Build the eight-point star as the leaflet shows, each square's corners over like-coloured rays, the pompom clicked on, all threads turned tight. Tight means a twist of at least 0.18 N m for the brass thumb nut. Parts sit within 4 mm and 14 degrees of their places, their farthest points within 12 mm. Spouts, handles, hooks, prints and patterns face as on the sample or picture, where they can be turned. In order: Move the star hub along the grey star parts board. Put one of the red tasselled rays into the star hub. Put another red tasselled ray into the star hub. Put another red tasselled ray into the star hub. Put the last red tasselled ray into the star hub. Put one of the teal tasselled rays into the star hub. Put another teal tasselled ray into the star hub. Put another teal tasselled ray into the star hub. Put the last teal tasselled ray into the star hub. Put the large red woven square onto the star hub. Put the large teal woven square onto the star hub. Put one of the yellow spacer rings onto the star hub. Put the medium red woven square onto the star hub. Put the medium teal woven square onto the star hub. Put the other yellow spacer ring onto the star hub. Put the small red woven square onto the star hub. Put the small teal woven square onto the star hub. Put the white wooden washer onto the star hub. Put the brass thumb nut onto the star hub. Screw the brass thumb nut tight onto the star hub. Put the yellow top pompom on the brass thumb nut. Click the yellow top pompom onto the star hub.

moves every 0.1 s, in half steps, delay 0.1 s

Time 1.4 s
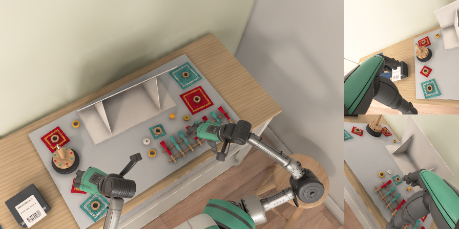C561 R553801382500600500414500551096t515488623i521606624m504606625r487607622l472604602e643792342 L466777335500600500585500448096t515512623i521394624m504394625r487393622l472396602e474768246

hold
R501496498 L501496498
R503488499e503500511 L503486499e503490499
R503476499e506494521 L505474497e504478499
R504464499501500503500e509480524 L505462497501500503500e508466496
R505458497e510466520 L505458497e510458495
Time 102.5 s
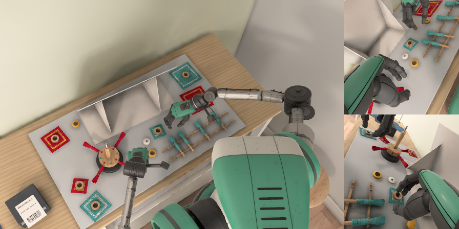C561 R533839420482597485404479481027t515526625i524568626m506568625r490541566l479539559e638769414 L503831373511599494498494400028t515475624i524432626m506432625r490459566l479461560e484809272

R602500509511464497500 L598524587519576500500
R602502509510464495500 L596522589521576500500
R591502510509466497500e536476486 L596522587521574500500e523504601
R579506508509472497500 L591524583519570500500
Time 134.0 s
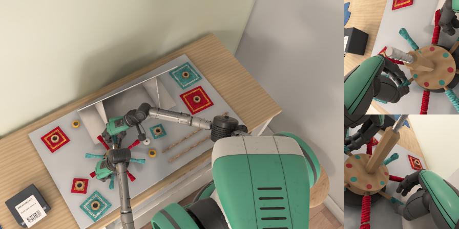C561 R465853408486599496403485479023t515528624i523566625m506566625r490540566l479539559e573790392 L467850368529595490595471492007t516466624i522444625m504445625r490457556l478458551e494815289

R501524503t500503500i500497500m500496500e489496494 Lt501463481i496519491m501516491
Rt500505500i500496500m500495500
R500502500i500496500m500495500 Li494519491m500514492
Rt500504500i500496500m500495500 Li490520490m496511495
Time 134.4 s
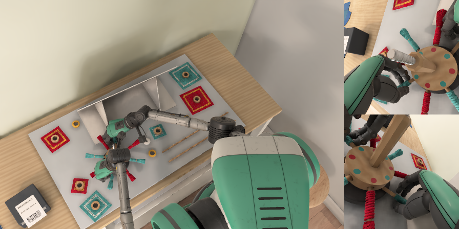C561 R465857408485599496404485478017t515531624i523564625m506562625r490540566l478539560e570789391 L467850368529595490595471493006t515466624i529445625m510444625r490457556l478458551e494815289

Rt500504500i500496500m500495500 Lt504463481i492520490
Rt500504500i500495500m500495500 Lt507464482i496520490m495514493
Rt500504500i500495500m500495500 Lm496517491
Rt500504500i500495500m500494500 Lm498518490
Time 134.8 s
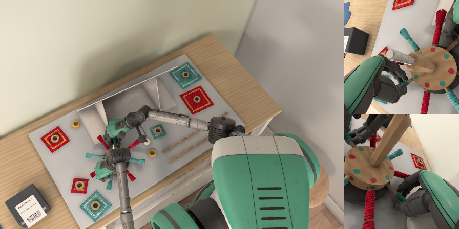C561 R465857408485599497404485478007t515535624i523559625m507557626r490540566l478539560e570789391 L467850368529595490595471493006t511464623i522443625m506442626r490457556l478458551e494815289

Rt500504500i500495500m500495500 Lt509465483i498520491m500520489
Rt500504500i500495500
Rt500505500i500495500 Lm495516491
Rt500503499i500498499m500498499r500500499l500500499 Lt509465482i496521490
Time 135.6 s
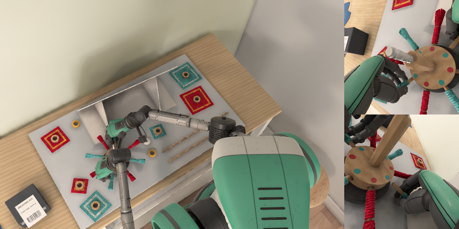C561 R465857408485599497404485478000t516543623i524551624m506549624r490540564l479539558e570789391 L467850368529595490595470492007t513464624i522443625m504443625r490457556l478458551e494816289

Rr500500497l501500498 Lm499518490
Rt501513495r500500497l500500498
Rr500500497l500500498
Rm499493497l500500498 Li496521490m497516492
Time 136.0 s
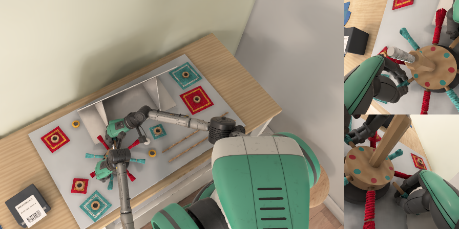C561 R465857408485599497404485478000t516543623i523551625m506549625r490540560l479540555e570789391 L467850368529595490595470492006t514464624i524443625m508443625r490457556l478458551e494816289

Rr500501497l500501498
Rm499493496l500501498 Lm498517491
Rm500494496 Lm501519489
Rt501513495m500495497
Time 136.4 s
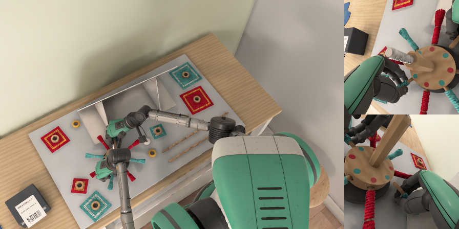C561 R465857408485599497404485478000t516543623i523551625m505548624r490541557l478541552e570789391 L467850368529595490595470492007t512464624i522443625m503443626r490457556l478458551e494816289

Rt501505498i499500500m500502499r500500502l500500502
Rt500492500i501509500m500511500r500499504l500499503
Rt499486501i502514501m500516501r500499508l501498506 Lt508464482m499518490
Rt499486501i501512500
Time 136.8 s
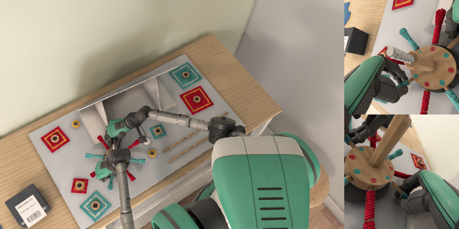C561 R465857408485599497404485478000t516540623i524556625m506555624r490540560l478540554e570789391 L467850368529595490595470492007t513464624i523443625m506443625r490457556l478458551e494816289

Rr500501504l500500504
Ri499502500l500500502
Rr500500501
hold
hold
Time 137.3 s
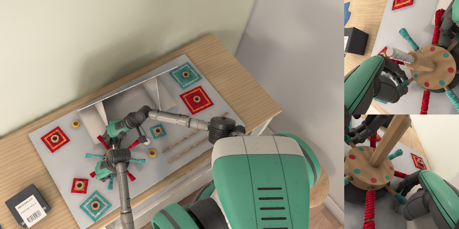C561 R465857408485599497404485478021t515529624i524565625m506565625r490540566l479539559e570789391 L467850368529595490595470492007t513464624i522443625m505443625r490457556l478458551e494816289

hold
R498496499
R498494499
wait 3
R499498504492504500500e492488504
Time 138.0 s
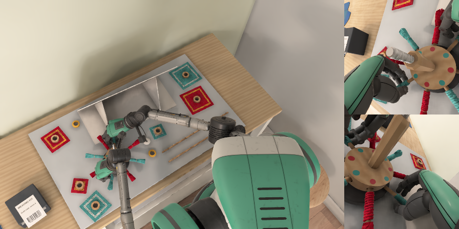C561 R465857408485599497404485478021t515529624i524565625m506565625r490540566l479539559e570789391 L467850368529595490595470492007t513464624i522443625m505443625r490457556l478458551e494816289

R498498506486508498500t500502501i500498500m500497500
R498498506488508498500t500504501i500496500m500495500
Rt500504500i500496500m500495500
Rt500506500i500495500m500495500
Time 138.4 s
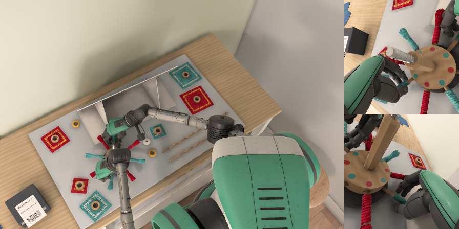C561 R465856408486599491403484483018t515530625i524563625m506562625r490540566l479539559e568787391 L467850368529595490595471492007t513464624i522443625m505443625r490457556l478458551e494816289

Rt500506500i500495500m500495500 Lt509464482m500519489
Ri500495500m500494500
Rt500504498i500499499m500498498
Rt501511496i499496498m500495497r500501498l500501499 Lm498517491
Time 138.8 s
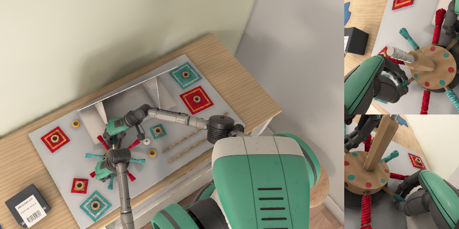C561 R465856408485598490403484483010t515534625i524559626m506558626r490540566l479539559e568787391 L467850368529595490595471492007t514465624i523443625m507443625r490457556l478458551e494816289

Rt502517493i498493497m499493495r500500497l500500497
Rt502518493m499492496
R501500503t502517494i498492497m499491496r500500497l500500498
Rt501511497i499494498m500494498r500500497l501501498
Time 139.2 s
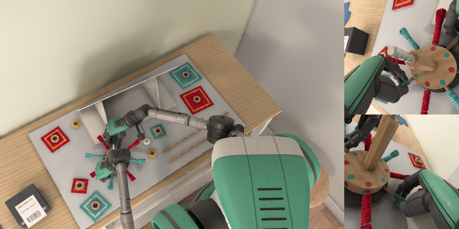C561 R465856409486598490403484483008t515536624i523559625m506558625r491540563l479539557e568787391 L467850368529595490595470492007t514465624i523443625m507443625r490457556l478458551e494816289

Rl501501498
Rr499500497l500501498
Rl500500498
Rr500501497l500500498
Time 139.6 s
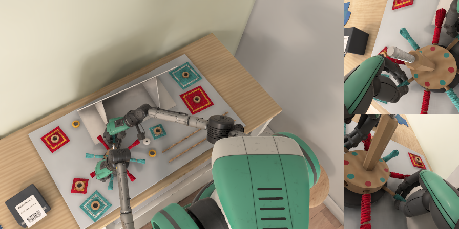C561 R465856409486598490403484484008t515535624i523559625m506558625r490540560l479540554e568787391 L467850368529595490595470492007t514465624i523443625m507443625r490457556l478458551e494816289

hold
Rr500501498l500501498
hold
R501500503500502500500
R508498509504508501500t500512496r499501499l500501499
R516494516506516502500
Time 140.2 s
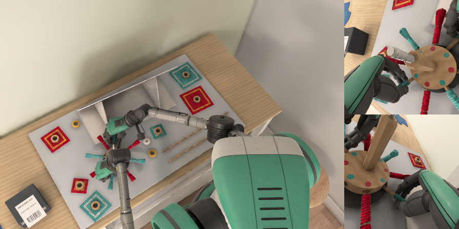C561 R465856409486598490402484484008t515535624i523559625m506558625r490541557l479541551e569787391 L467850368529595490595470492007t514465624i523443625m507443625r490457556l478458551e494816289

R522484515507524504500e565508548
R524476512506526506500r500502500
R522472505505522506500t501512496m500493497
R517474499503518503500t501514495i499493498m500492496
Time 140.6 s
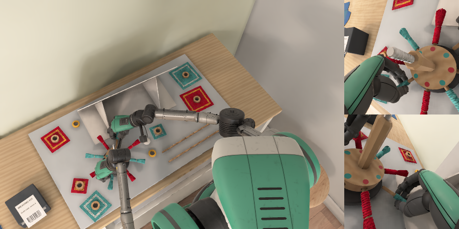C561 R469853412482598497402482497008t515535624i523559625m506558626r490542556l478542551e580788399 L467850368529595490595470492007t514465624i523443625m507443625r490457556l478458551e494816289

R511482499502512501500t501516495i499492498
Rt501514495i499493498 Lt509464482m498518490
Rt501511496i499495498m499494497
hold
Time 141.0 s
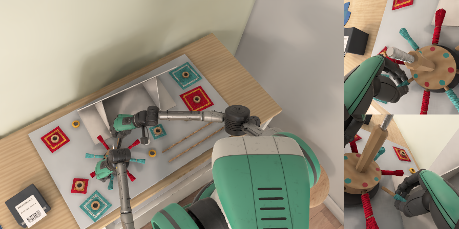C561 R471850412481598500402481505008t515535624i524559625m507558625r490543556l478542551e586788402 L467850368529595490595470492007t514465624i522443625m503443625r490457556l478458551e494816289

Lm503519489
R498498493497500501500
R497498489496500501500
R498500487 Lt507463481m501517490
